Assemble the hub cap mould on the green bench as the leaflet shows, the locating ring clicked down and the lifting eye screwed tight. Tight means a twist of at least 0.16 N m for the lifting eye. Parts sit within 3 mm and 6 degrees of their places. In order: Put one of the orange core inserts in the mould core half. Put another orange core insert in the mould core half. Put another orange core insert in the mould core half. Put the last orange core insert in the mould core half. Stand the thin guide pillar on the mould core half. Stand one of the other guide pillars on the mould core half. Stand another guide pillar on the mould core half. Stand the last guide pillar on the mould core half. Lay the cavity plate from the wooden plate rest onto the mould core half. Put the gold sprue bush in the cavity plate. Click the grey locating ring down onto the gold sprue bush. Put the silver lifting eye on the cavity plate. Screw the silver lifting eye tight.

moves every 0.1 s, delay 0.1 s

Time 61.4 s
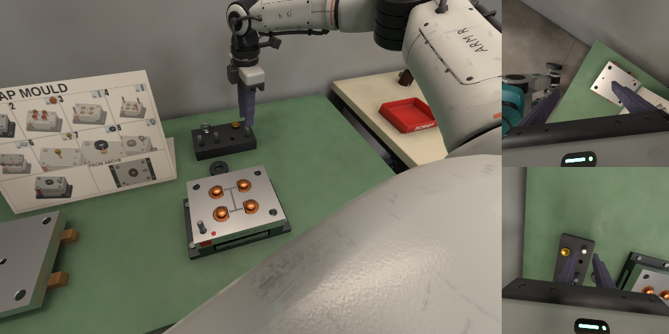C551 R499605382500600499538500408035e557522336 L393567244500600500417500556128e388506169 E466550

hold
hold
hold
R499510501
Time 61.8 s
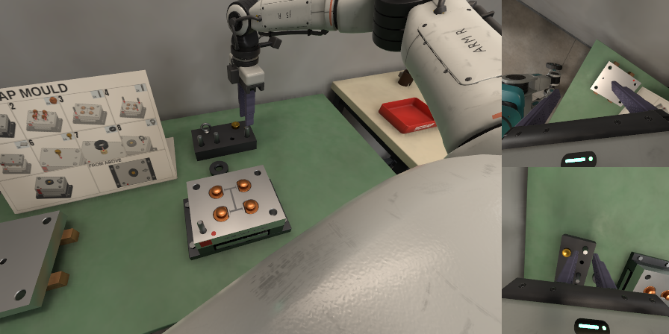C551 R499605382500600500538500408035e556522336 L393567244500600500417500556128e388506169 E466550

R499520501
R500524500501500499500
R500523500
R500520500
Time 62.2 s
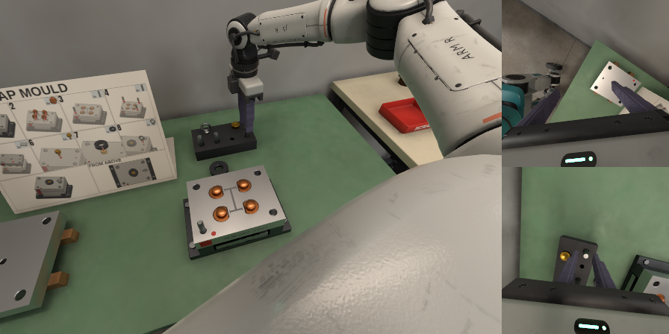C551 R499614382500600501538500408035e555525336 L393567244500600500417500556128e388506169 E466550

R500516501
R500509500
hold
R500500500
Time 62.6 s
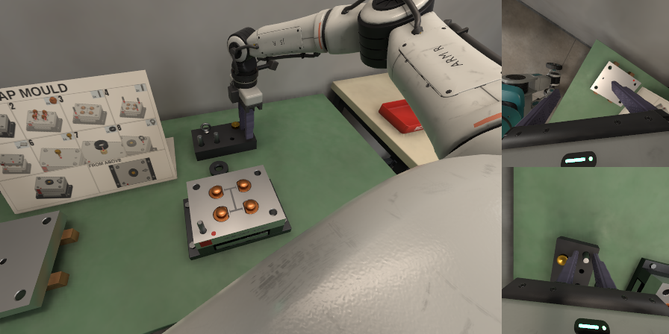C551 R499619382500600501538500408035e554529336 L393567244500600500417500556128e388506169 E466550

hold
R500500500500500500464
hold
hold
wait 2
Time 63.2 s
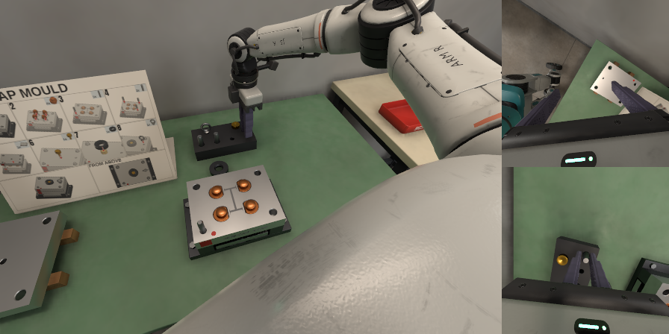C551 R499619382500600501538500408015e554529337 L393567244500600500417500556128e388506169 E466550

hold
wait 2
R500490500
R500480500
R500475500500499500500e503486498
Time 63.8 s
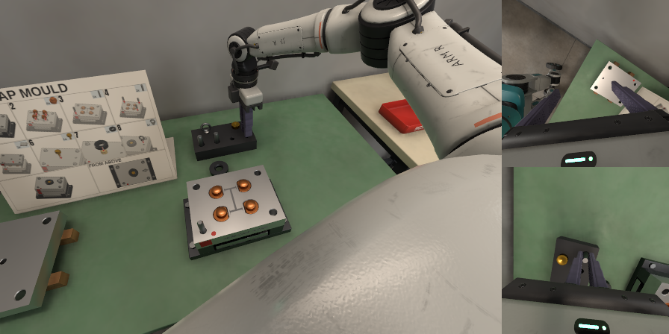C551 R499618382501600501538500408015e554528336 L393567244500600500417500556128e388506169 E466550

R499474498500496500500e502484498
R494471488500488500500
R489470477500482500500
R483476466500481500500
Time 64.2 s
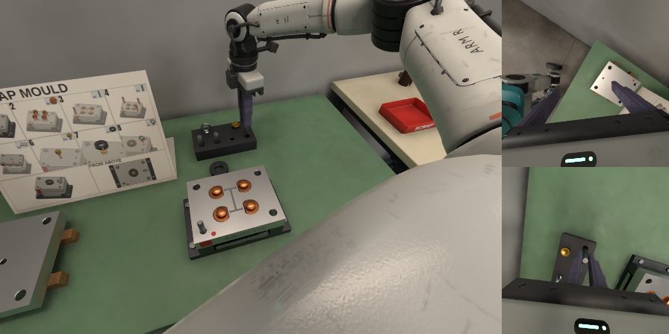C551 R498606380500600501546501411015e556521335 L393567244500600500417500556128e388506169 E466550

R479484458499483500500
R478490456499486499500
R477493455500488500500
R477496454500487500500
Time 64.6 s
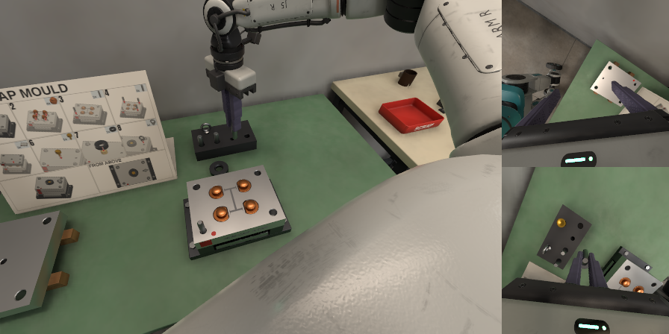C551 R490598363500600501568501426015e557515334 L393567244500600500417500556128e388506169 E466550

R477497454499486500500
R477498454499486500500
R477498455499486500500e481492496
R478498456499486500500e479491495
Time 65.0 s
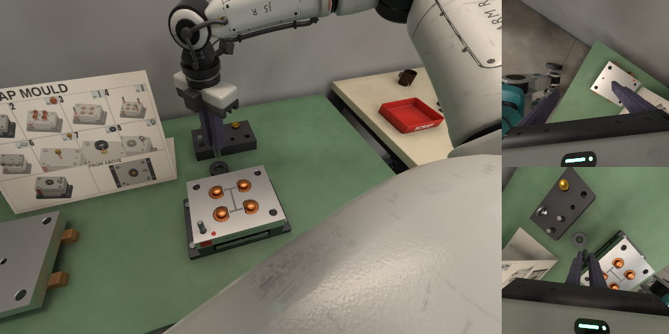C551 R480597343500600502581501442015e552512333 L393567244500600500417500556128e388506169 E466550

R480498459500487500500
R484498468500490500500
R489499478499493500500
R495499489499496500500
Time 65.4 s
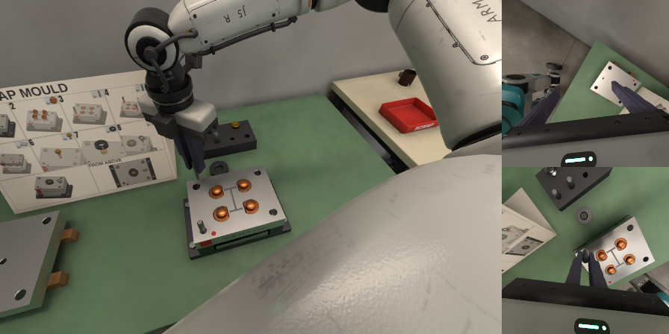C551 R471596325500600502591501458015e543509331 L393567244500600500417500556128e388506169 E466550

hold
hold
hold
hold
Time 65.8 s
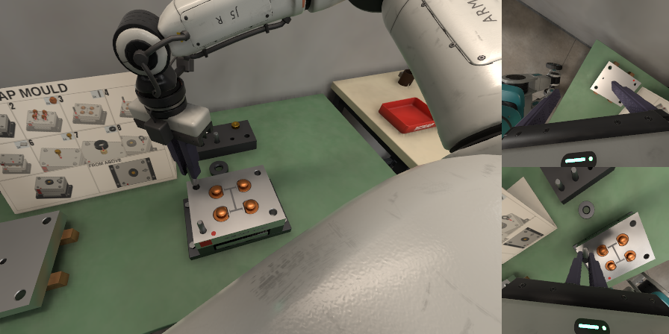C551 R470596322500600501592500462015e541509331 L393567244500600500417500556128e388506169 E466550

R500505500
R500509500500500501500
R500510500
R500509500
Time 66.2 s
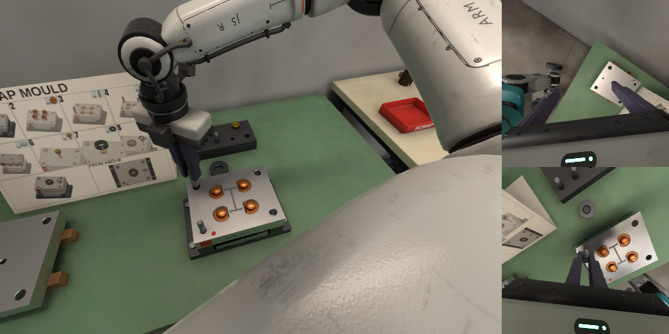C551 R470598322500600501592501462015e541510331 L393567244500600500417500556128e388506169 E466550

R500511499
R500514500500500500500
R500514501
R500512501
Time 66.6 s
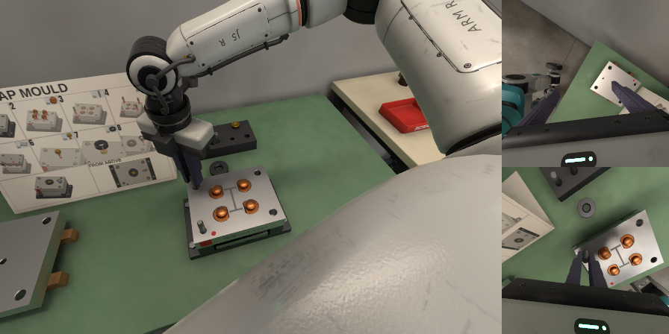C551 R470604322500600501592501462015e541512332 L393567244500600500417500556128e388506169 E466550

R500507500
hold
hold
R500501501500500500521
R500500501
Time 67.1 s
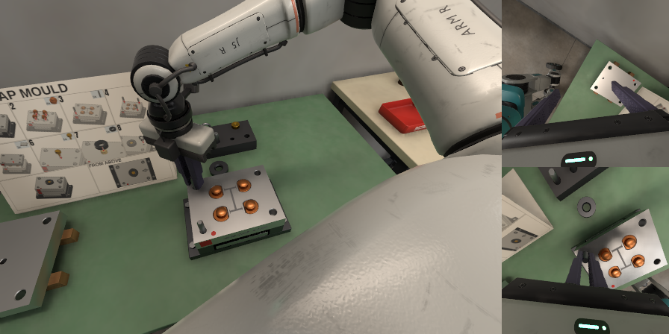C551 R470606322500600501592501462015e540514332 L393567244500600500417500556128e388506169 E466550

hold
R500500500
hold
hold
hold
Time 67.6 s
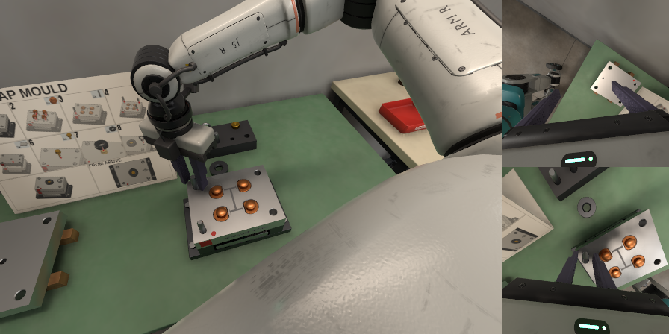C551 R470606322500600501592501462036e540514332 L393567244500600500417500556128e388506169 E466550

hold
R500490500
R500480501500501500500
R501476506500505500500
R502479515499509500500
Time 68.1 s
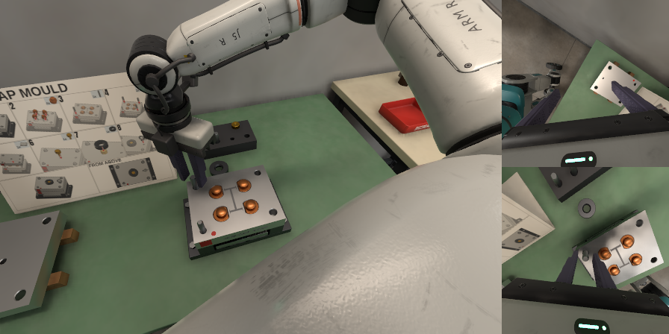C551 R470602323500600501592501461036e541512332 L393567244500600500417500556128e388506169 E466550

R503489531499512500500
R505500545500513500500
R506508551500512500500
R506512551500512500500
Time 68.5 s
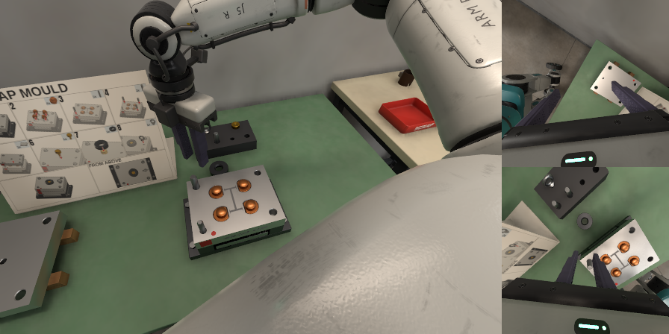C551 R471596335499600500584501446036e544511332 L393567244500600500417500556128e388506169 E466550

R506512551500513500500
R505512551501513500500
R505512549501513500500
R505511546501512500500
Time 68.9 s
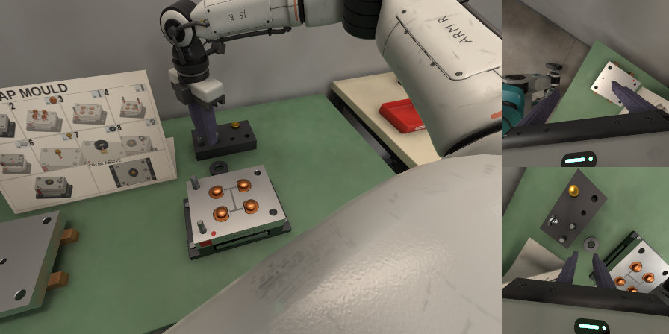C551 R474601358500600500572500431036e543518334 L393567244500600500417500556128e388506169 E466550

R503509536501509500500
R501506525501506500500
R500502512501503500500
hold
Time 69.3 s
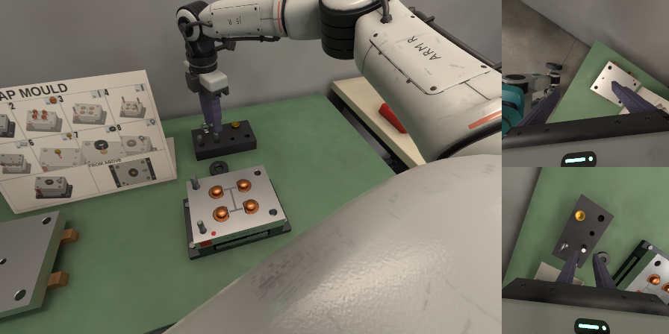C551 R475605374500600499562499421036e537525334 L393567244500600500417500556128e388506169 E466550

hold
hold
hold
R499510501
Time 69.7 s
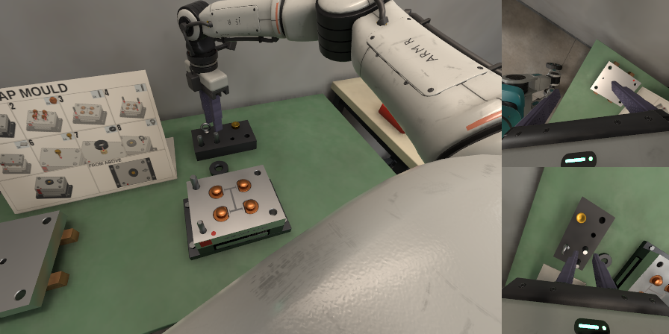C551 R475605375500600500561500421036e537525334 L393567244500600500417500556128e388506169 E466550

R499520501
R499524500
R500523501
R500520501
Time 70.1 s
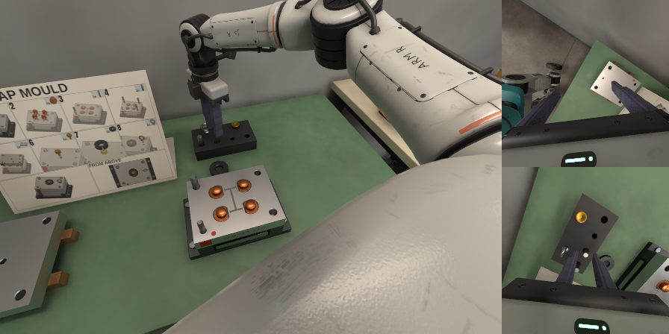C551 R475612375500600500561500421036e535528334 L393567244500600500417500556128e388506169 E466550

R500516500
R500510500
hold
hold
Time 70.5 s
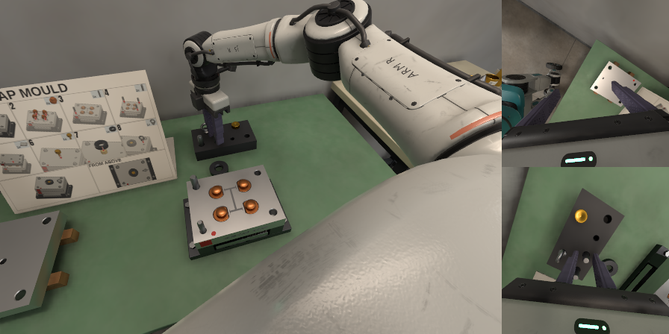C551 R475619375500600500561500421036e534532334 L393567244500600500417500556128e388506169 E466550

hold
R500500500500500500464
hold
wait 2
R500500500
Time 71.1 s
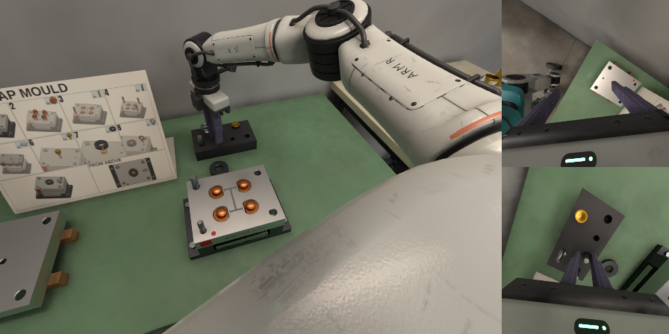C551 R475619375500600500561500421016e534532334 L393567244500600500417500556128e388506169 E466550

hold
hold
hold
R500490500
R500481500
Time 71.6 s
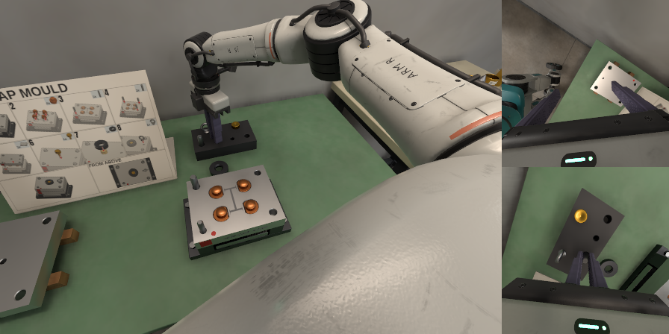C551 R475619375500600500561500421015e534532334 L393567244500600500417500556128e388506169 E466550

R500475500
R501475498500498500500e504482499
R507472491500491500500e515478501
R514470482500486500500e528476502
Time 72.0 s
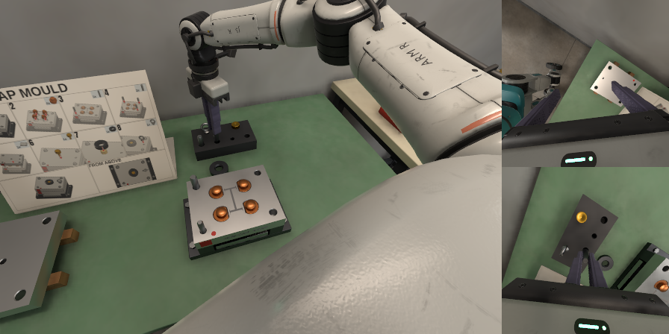C551 R476608374500600500564500423015e536526334 L393567244500600500417500556128e388506169 E466550

R521475473500485500500
R526483465499486500500
R529489462499488500500
R530492461499490499500
